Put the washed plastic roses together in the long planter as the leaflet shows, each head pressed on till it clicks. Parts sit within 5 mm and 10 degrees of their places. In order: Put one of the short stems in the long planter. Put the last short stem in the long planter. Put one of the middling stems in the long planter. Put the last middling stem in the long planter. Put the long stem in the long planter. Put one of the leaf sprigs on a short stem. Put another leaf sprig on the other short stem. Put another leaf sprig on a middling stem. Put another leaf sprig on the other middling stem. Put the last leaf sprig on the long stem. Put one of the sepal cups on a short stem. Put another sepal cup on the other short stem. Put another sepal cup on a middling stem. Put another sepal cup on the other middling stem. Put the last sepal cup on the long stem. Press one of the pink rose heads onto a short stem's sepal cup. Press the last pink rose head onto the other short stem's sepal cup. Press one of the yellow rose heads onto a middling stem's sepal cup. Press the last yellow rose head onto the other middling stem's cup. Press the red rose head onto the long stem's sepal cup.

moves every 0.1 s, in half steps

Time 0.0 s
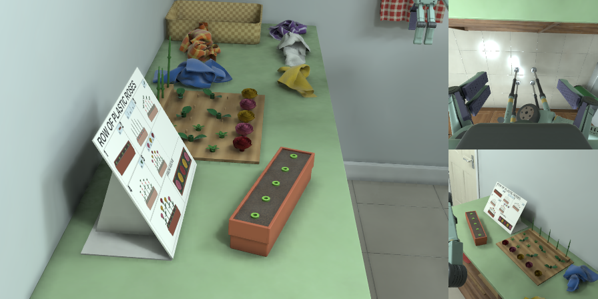C526 R627619666500600500504500600120e662597739

hold
R500494500
R500480500e500482500
R500464500e500464500
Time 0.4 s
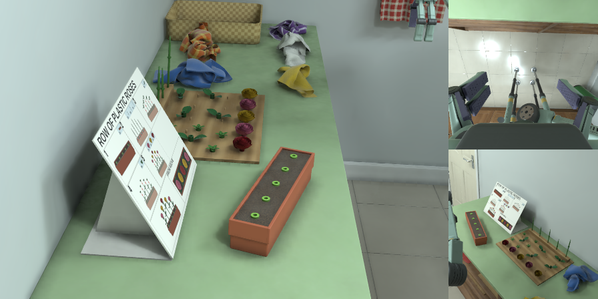C526 R627617666500600500504500600120e662595739

R500456500e500456500
R500462500e500460500
R500472500e501468502
R500488500
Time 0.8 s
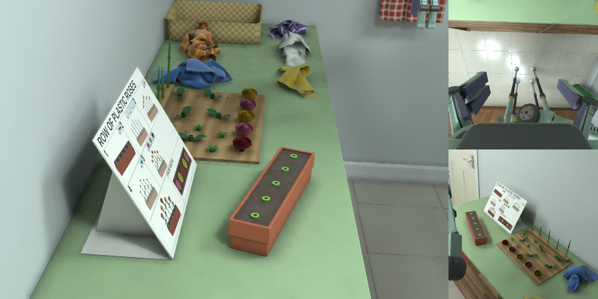C526 R627608666500600500504500600120e662587739

hold
hold
hold
hold
B503500500
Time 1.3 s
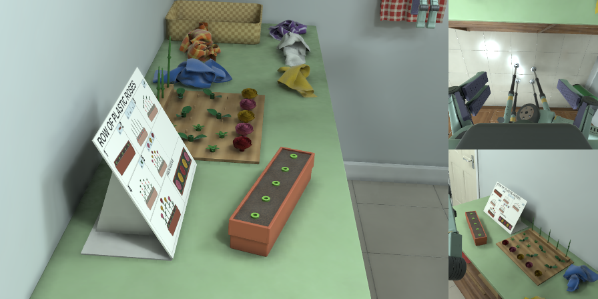C526 R627608666500600500504500600120e662586739

B512501500
B524502499
B536503498
B546504498
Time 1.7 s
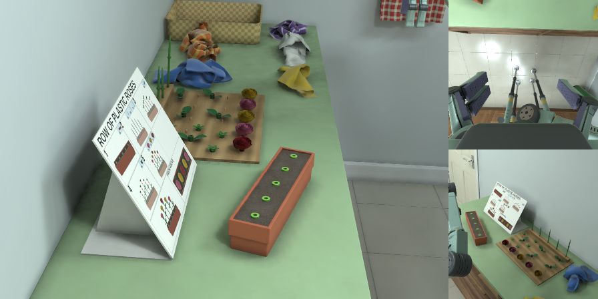C526 R618608666500600500505500600120e653586739

B555504498
B560505498
B563505497
B565505497
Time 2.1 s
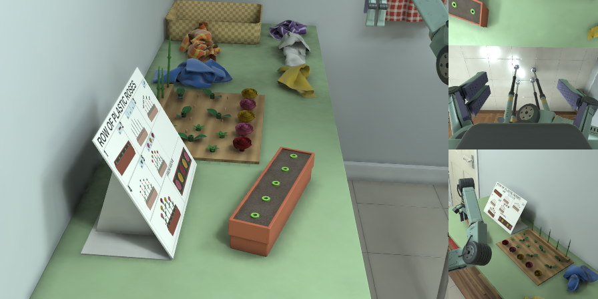C526 R592608666500600500505500600120e628586739

B563505497
B561505498
B554504498
B546503498
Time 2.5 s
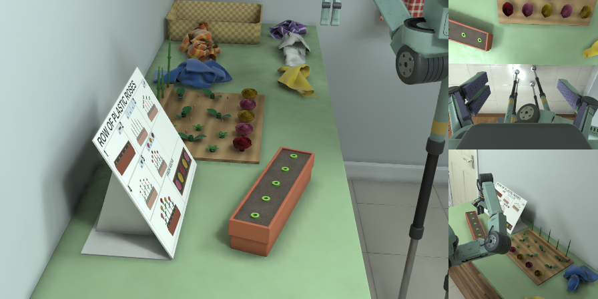C526 R565609666500600500506500600120e602586739

B538503498
B526502499
B514501500
hold
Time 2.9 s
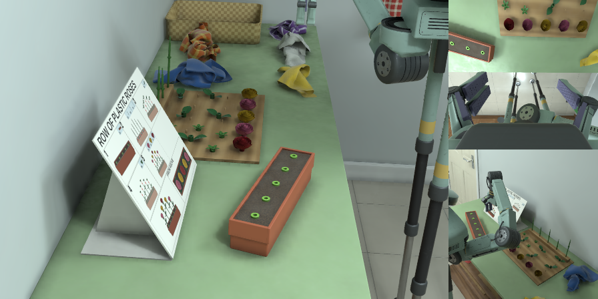C526 R553608667500600500506500600120e590586739

hold
hold
hold
hold
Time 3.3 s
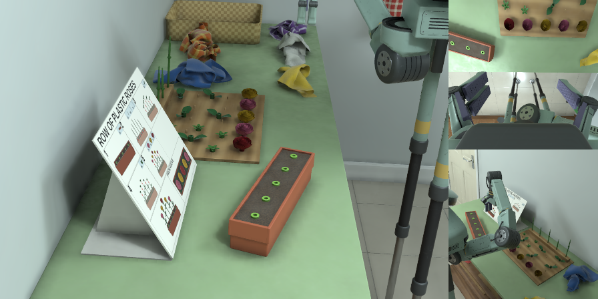C526 R553608667500600500506500600120e590586739

R479514502501500502460
R455530506500500506460
R433546510499500509460
R422554510500500511460e479524506
